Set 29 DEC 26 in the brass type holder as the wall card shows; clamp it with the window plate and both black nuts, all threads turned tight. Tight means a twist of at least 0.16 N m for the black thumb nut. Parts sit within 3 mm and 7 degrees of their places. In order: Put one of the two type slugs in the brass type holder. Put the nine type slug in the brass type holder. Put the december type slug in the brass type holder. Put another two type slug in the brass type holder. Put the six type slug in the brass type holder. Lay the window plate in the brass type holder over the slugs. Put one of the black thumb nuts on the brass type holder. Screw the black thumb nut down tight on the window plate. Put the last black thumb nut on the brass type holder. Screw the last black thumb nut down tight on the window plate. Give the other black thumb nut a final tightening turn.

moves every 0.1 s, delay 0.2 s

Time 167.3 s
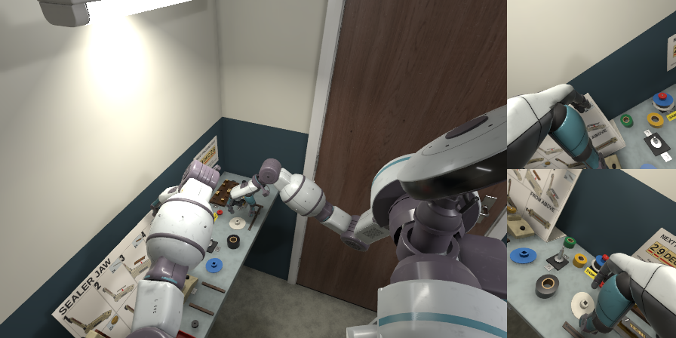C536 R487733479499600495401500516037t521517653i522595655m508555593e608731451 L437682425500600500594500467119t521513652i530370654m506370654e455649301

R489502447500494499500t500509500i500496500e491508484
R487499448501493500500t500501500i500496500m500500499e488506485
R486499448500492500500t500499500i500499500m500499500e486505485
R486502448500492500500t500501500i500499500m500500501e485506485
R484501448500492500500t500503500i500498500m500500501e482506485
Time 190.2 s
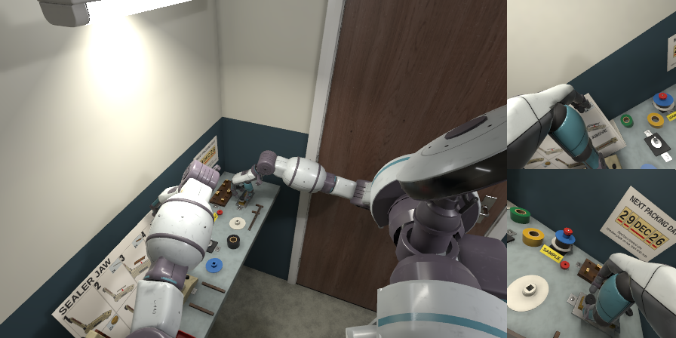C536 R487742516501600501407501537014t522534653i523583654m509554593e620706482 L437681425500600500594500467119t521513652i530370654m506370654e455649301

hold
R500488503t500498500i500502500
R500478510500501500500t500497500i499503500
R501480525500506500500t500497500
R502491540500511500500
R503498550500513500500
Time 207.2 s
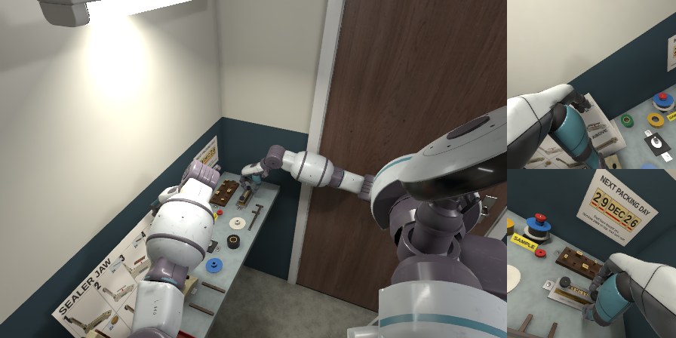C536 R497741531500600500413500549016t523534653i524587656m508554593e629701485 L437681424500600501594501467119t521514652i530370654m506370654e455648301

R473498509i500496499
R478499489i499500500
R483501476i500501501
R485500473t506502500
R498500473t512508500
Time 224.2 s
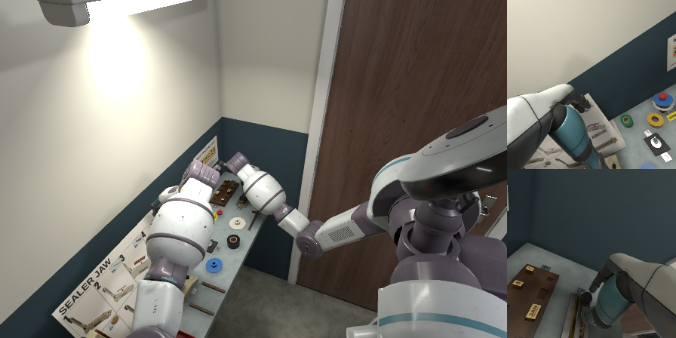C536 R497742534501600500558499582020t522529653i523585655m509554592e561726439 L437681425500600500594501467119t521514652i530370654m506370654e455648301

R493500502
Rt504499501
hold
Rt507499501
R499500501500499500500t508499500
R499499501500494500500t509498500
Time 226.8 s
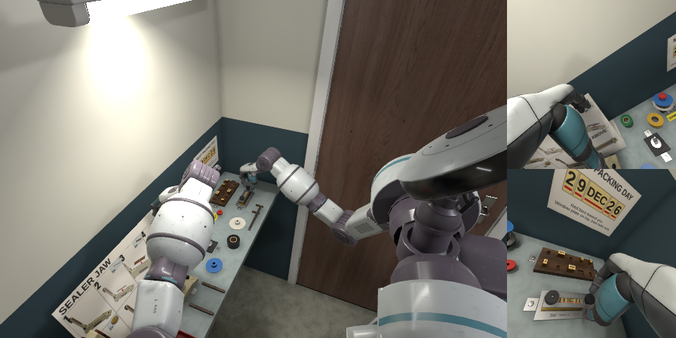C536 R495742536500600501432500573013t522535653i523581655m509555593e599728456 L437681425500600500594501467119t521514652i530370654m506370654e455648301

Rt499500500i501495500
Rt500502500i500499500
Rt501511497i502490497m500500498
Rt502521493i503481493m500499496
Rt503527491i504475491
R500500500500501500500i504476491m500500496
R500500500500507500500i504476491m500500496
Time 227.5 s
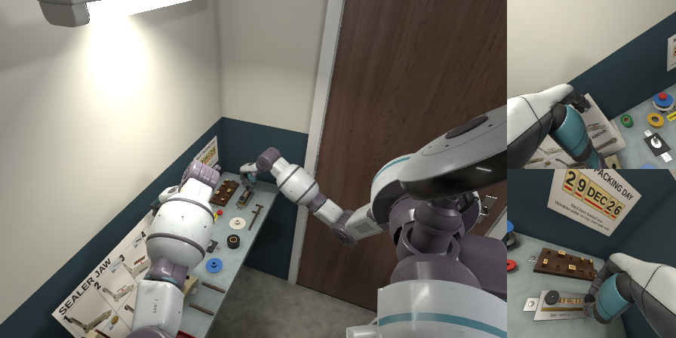C536 R495742536501600501432500573007t522538653i524576655m509555591e599728456 L437681425500600500594500467119t521514652i530370654m506370654e455648301

R500500499499515500500m500500496
R500500499499524500500m500500496
R500500499500530500500
R500500499501534499500m500500496
R501499499501533499500t509525492m500500496
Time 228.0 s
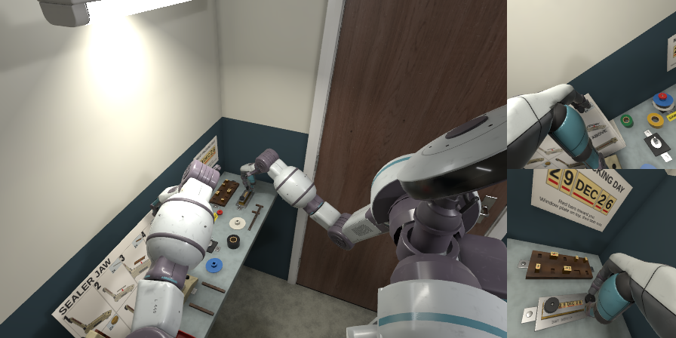C536 R495742535500600499448501586005t519539653i524576655m509554585e594730451 L437681425500600500594501467119t521514652i530370654m506370654e455648301

R501499499500521499500e480500492
Rt512525492m500501497
hold
Rt513525492
R501499500500500500500
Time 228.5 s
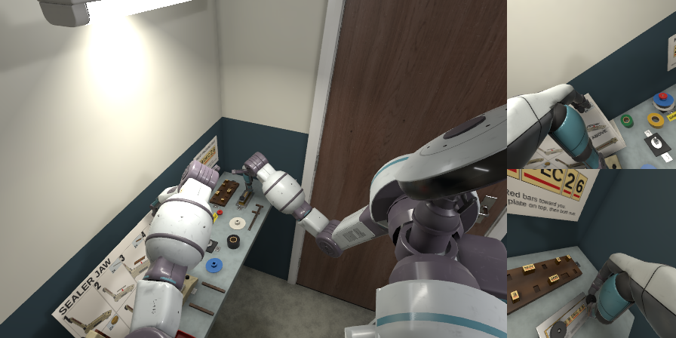C536 R494742535499600500488500599005t514540652i524576655m509555580e582731445 L436682425500600500594500467119t521513652i530370654m506370654e454649301

hold
R501499499t514525491
hold
R500500500500500500500
hold
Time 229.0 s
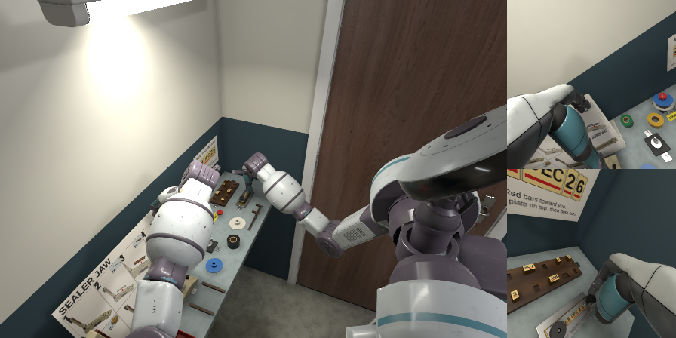C536 R494742535499600500487500599005t515540652i524576655m509555579e583731445 L437681425500600500594500467119t521514652i530370654m506370654e455649301

Rt515526492i504477492
hold
Rt513525492i503478492
Rt506512497i500490497
Rt499500500i499500500
Ri500501500
Rt501500500
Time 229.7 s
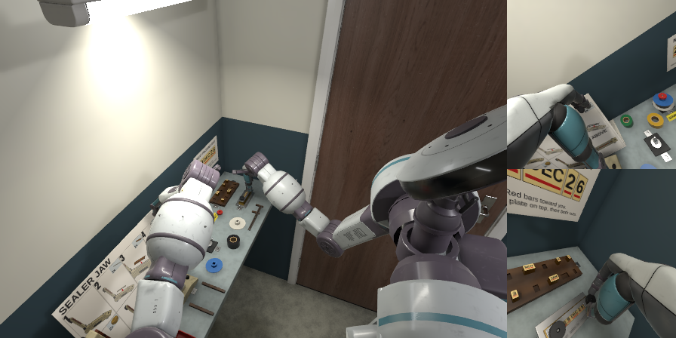C536 R494742536499600500487500599006t516539653i524576655m509555579e583731445 L437681425500600500594501467119t521514652i530370654m506370654e455648301

Rt501499500i500501500
Rt502498500
Rt502495499i499505499m500500502
Rt504495500i499507499m500499507
Rt504496501m500498509
Ri500502501m500499509
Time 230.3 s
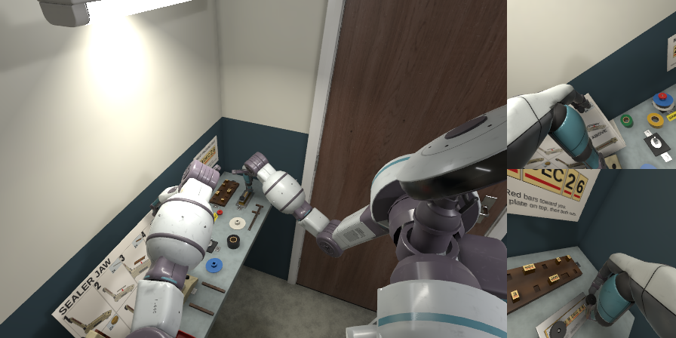C536 R494742535499600500487500599013t517534652i523580654m509555580e583731445 L437681425500600500594500467119t521514652i530370654m506370654e455649301

R501495499500496499500t502500501m500500503
R501487498500489499500m500500503
R500483496500481499500t501501500i500499500m499500503
R498485492500475500500
R495490487500469500500m500501502
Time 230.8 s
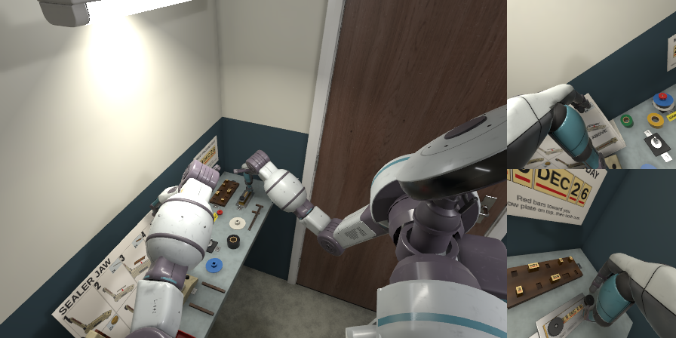C536 R494738535500600500477500597017t520532654i523584655m509554589e584731446 L437681425500600501594500467119t521514652i530370654m506370654e455649301

R492495482500465500500m500501502
R491498479499464501500
R491500478499463501500
R491500479499463501500
R491501480498463501500
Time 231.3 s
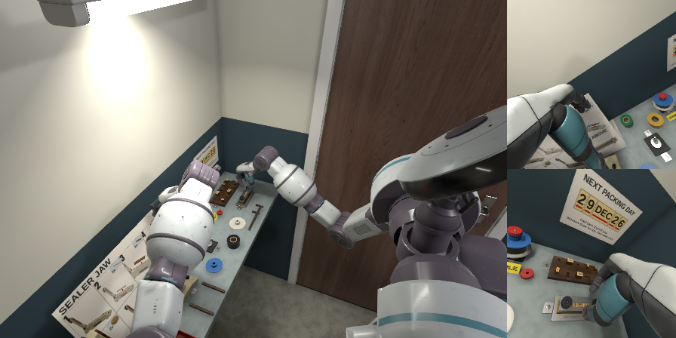C536 R491735526501600501426500567016t521532654i523584655m508554593e596729454 L437681425500600501594500467119t521514652i530370654m506370654e455649301

R492504484498466501500
R495510488498472501500
R497513492499479501500
R498515496499484501500
R499511499499490500500
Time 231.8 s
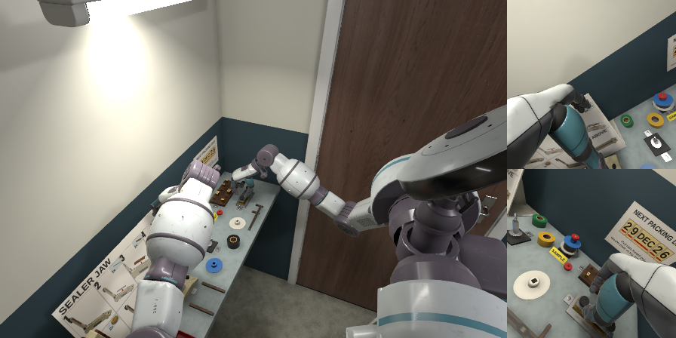C536 R487737517501600501401501514016t521532654i523584655m508554593e603723464 L437681425500600500594501467119t521514652i530370654m506370654e455648301

R500506500
R500502500
hold
hold
R509501488t501501500i500499500
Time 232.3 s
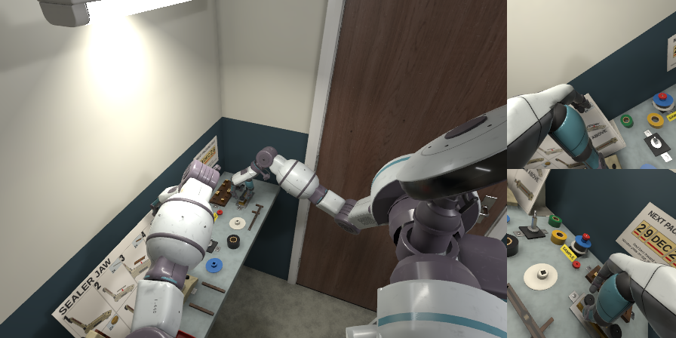C536 R487741517501600500400501502016t521532654i523584655m508554593e604722466 L437681425500600500594500467119t521513652i530370654m506370654e455648301

R517501479e518510487
R514501493e511505493
R506499516e499496505
R501500528
R499501533
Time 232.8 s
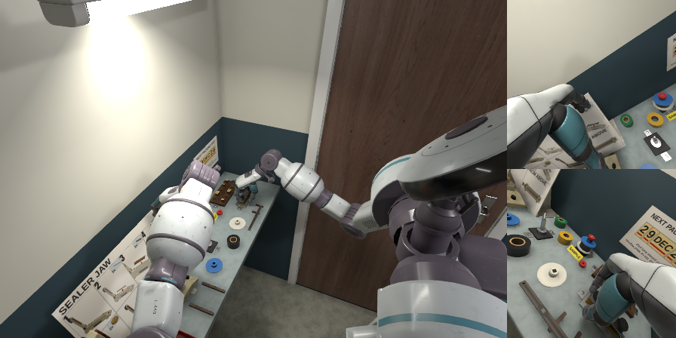C536 R491742512500600500400500503015t522533654i523583655m508554593e609724462 L437682425500600500594500467119t521514652i530370654m506370654e454649302

R486502526i499492498
R472501509i500491498
R476498490i500498500
R488498476
R495499471t499507499
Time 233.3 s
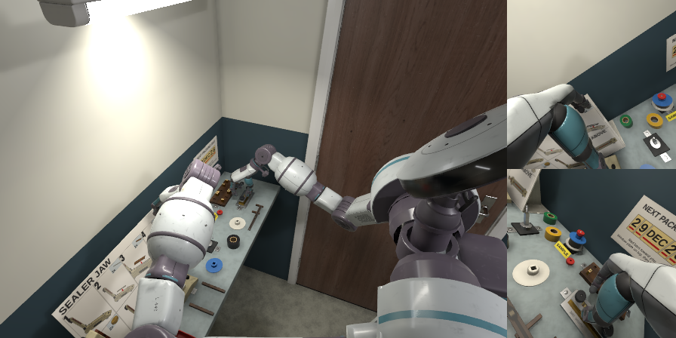C536 R485742522501600499400501502022t522525655i523582654m508554593e601720468 L437681426499600500594501467119t521514652i530370654m506370654e455648302

R498500473i500501500
R506500490t512511499
R513500511t509513498
R512500516t505507498e506498503
R506501509
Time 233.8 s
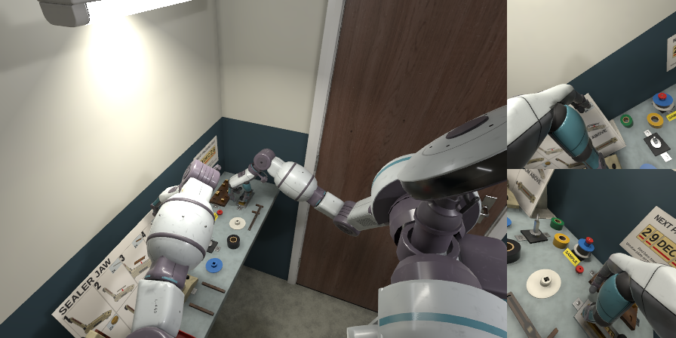C536 R485741513501600500400501502015t522533653i523583655m508555593e602723464 L437681425500600501594501467119t521514652i530370654m506370654e455648301

Rt500502500
Rt498501500
Rt497500500
R500500500t497499500
Rt497498501i500498500 L500500500
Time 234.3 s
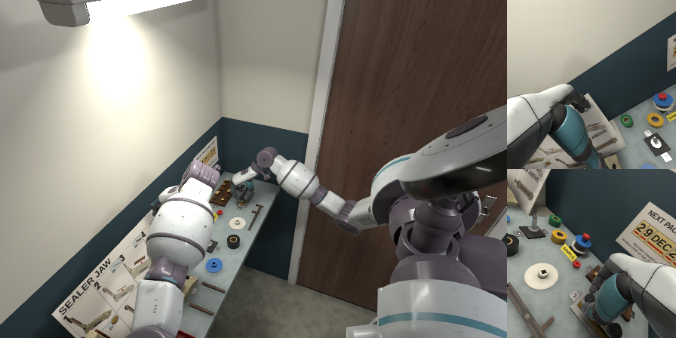C536 R487742517501600500400501503011t525537652i523583655m508555593e604722465 L437681425500600500594501467119t521514652i530370654m506370654e455648301

Rt498497501i500495500
Ri500495500
Ri500494500
Rt499501500i500499500
Rt500506499i501495499m500500499
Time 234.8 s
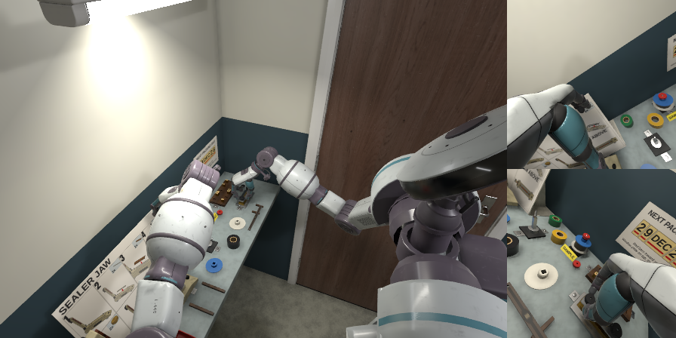C536 R487742517501600500400501503012t522534653i523579655m508555593e604722465 L437681425500600500594500467119t521514652i530370654m506370654e455648301

Rt501512497i502489496m500499496
Rt502518495i503482494
R500500500500502500500i503482494m500500496
R501500500500508500500t501517495i503482494m500500496
R501500500500515500500m500500496
R501500500500524500500m500500496
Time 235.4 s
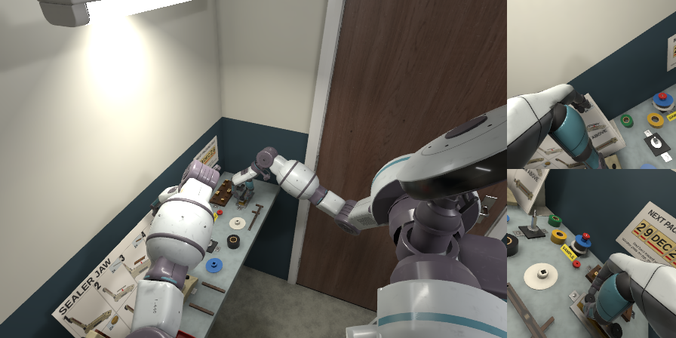C536 R487742517501600500400501503007t522538653i524577655m508554590e604722465 L437681425500600500594500467119t521514652i530370654m506370654e455648301

R501500499501531499500m500500496
R501500499501534499500e488518471
R501500500501532500500t506515496m500500496
R501499500501521500500
hold
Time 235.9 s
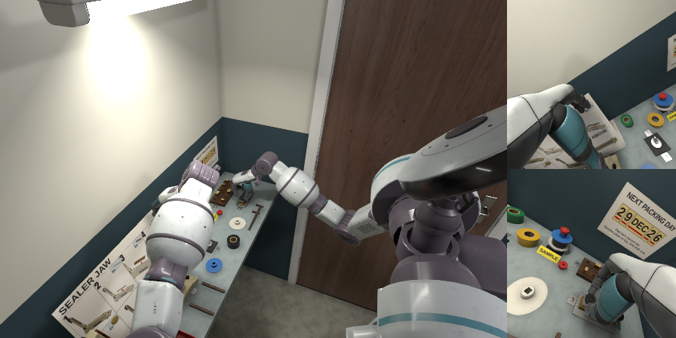C536 R487742516501600499412501547005t517539652i525576654m509554583e601729454 L437681425500600500594500467119t521514652i530370654m506370654e455648301

Rt510516496m500501498
hold
R502500500500502499500t510519494i502480493m500501499
R501500500500508499500t509523492i503477491
R501500499500515499500t509524492i503476491
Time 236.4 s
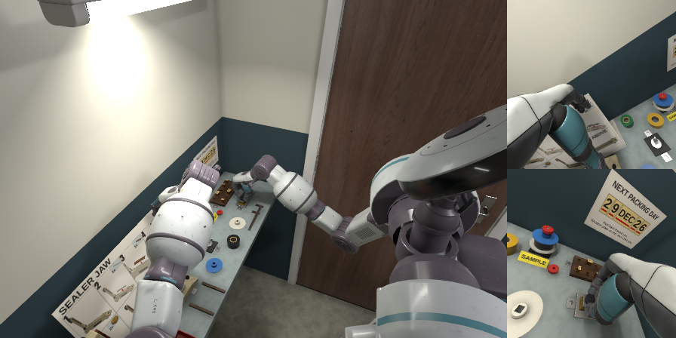C536 R487742517500600500422500562006t518539652i525576654m509555579e599732450 L437681425500600500594500467119t521514652i530370654m506370654e454649301

R502500499501523500500
R501500499501529500500
R501500499500532499500
R501500499500531499500
R501499499501520499500
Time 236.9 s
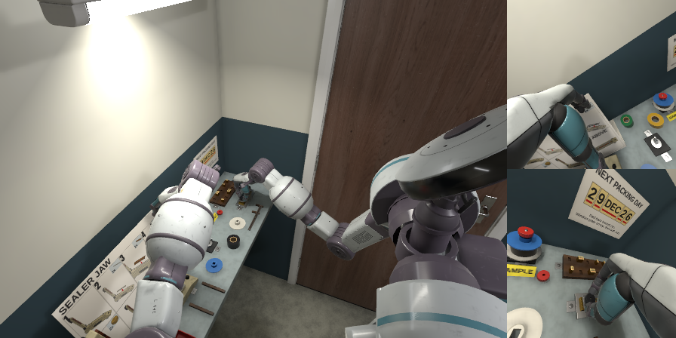C536 R487742517500600500445500583006t518539652i524576654m509555579e592734442 L437681425500600500594500467119t521514652i530370654m506370654e454649301

R502499499501508498500
Rt511524492
hold
R501499500500500500500
hold
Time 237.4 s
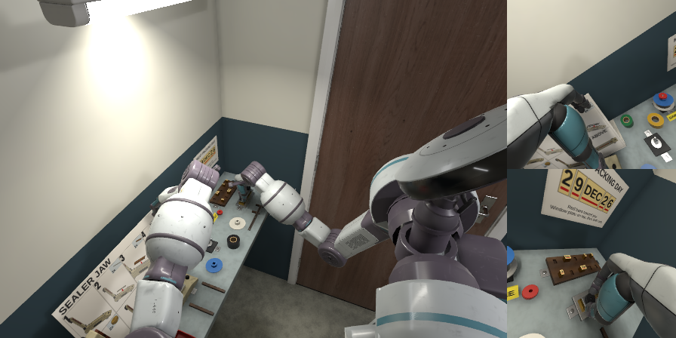C536 R487742517501600500471500596006t518539652i524576654m509555579e583735436 L437681425500600500594500467119t521514652i530370654m506370654e454649301

hold
hold
R500500500500500500500
hold
hold
Rt511524492
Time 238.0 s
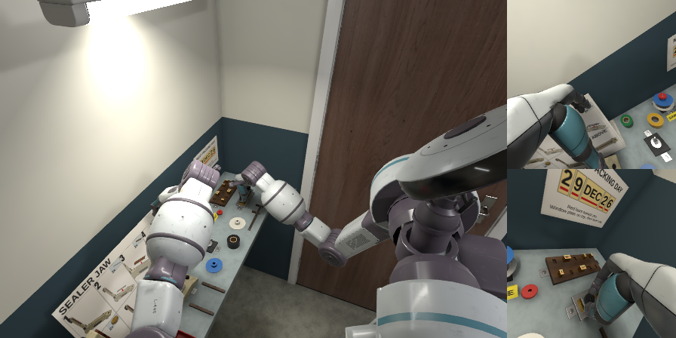C536 R487742517500600500471500596006t519539652i524576654m509555579e584735436 L437681425500600500594501467119t521513652i530370654m506370654e454649301

Rt511523493i504478492
Rt505511497i501489497
Rt499500500i499500500
Ri500501500
Rt500499500i500501500
hold
Rt502499500i500501500
Rt502495500i499505500m500500501
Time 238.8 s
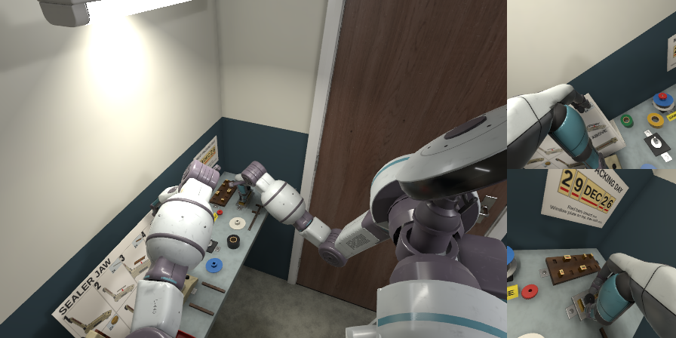C536 R487741517500600500471500596010t518537653i524578655m509555579e584735436 L437681425500600500594500467119t521514652i530370654m506370654e454649301

Rt503493500i499507499m500497505
Rt502495500i499506500m500499509
Rm500501509
R500494499m500500504
R500486499500501499500m500500503
R501478498i500499500m500500503
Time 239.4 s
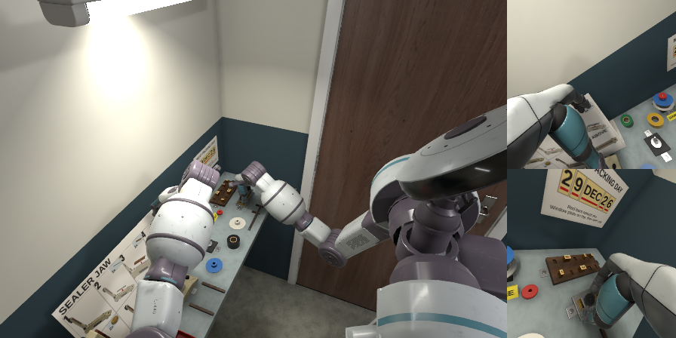C536 R487742517500600500471500596019t521531653i523586655m509554587e584735436 L437681425500600500594500467119t521514652i530370654m506370654e454649301

R502475497
R504473495m500500503
R507471491m500500502
R510470486
R512471483
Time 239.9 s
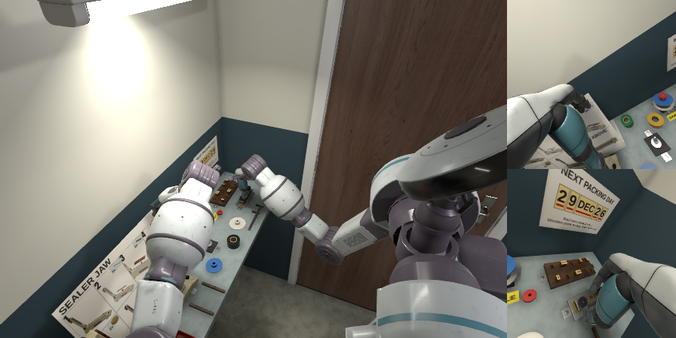C536 R488731515501600500472500596019t521530653i523585655m509554591e580734439 L437681425500600500594500467119t521514652i530370654m506370654e454649301

R511475483
R508480487
R505487492
R502494497
R500498500
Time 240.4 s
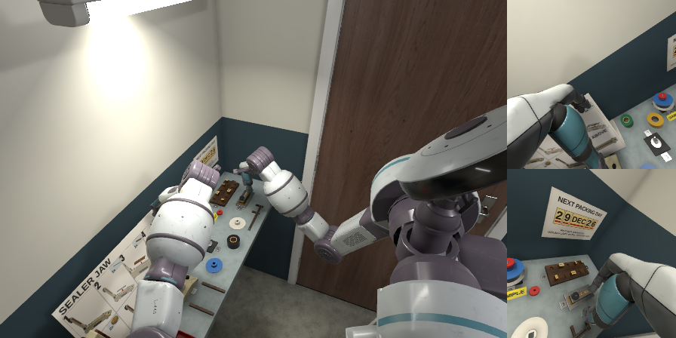C536 R494716507501600501472500596019t521530653i523585655m509554593e579733439 L437681425500600501594500467119t521514652i530370654m506370654e454649301

hold
hold
hold
hold
hold
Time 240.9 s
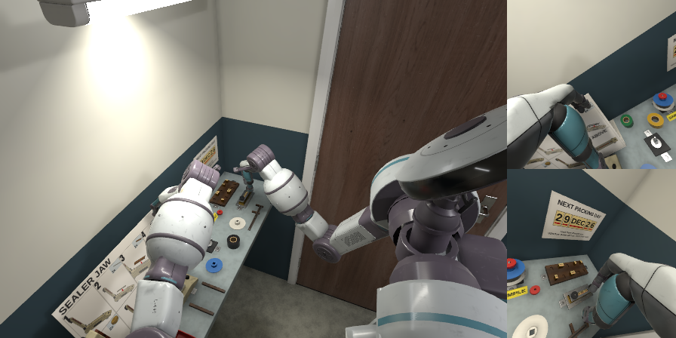C536 R494715507501600500472500596019t521530653i523585655m509554593e578733439 L437681425500600500594500467119t521514652i530370654m506370654e454649301

hold
hold
hold
hold
hold
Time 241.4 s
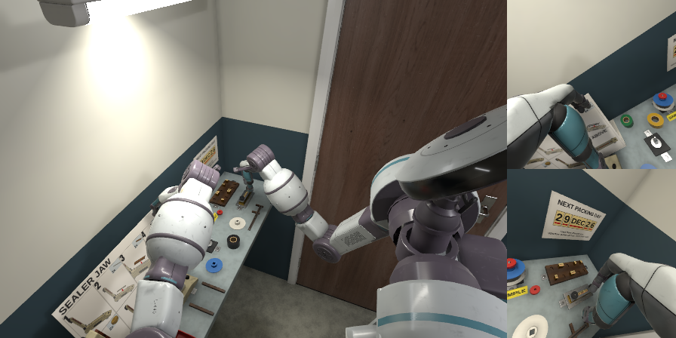C536 R494715507501600500472500596019t521530653i523585655m509554593e578733439 L437681425500600500594500467119t521514652i530370654m506370654e454649301

hold
hold
hold
hold
hold
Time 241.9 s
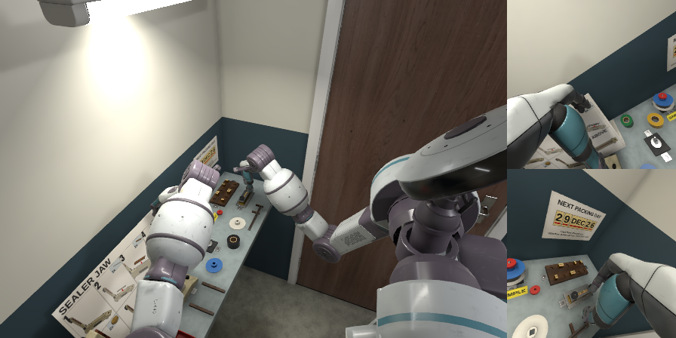C536 R494715507501600500472500596019t521530653i523585655m509554593e578733439 L437681425500600500594500467119t521514652i530370654m506370654e454649301

done
